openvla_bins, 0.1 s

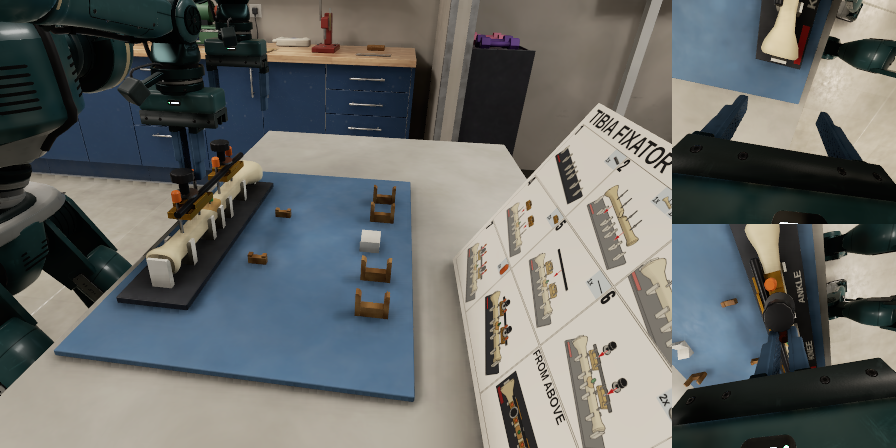R -219 -82 656, -2 88 47, -99 -9 13, 11. L -197 -250 886, -2 88 47, -99 -9 12, 90. Base. Camera 1225, 2 -88 -47

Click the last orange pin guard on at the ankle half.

128 131 129 129 128 128 1 128 128 128 128 128 128 208 128 128 128
